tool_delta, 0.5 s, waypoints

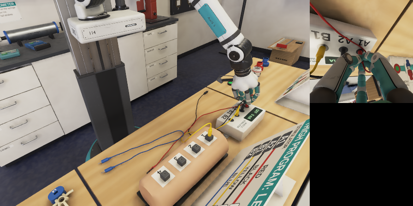R 382 490 680, 35 94 4, 93 -35 10, 3, tips 0 -6 145, 12 -2 148, 6 10 147, -6 10 147, -11 -2 148. Base. Camera 581, -3 58 82, 100 6 0

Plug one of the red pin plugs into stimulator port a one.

R501499501501500500497t500502498i495500498m492485493r505483491l506500497 B500500500
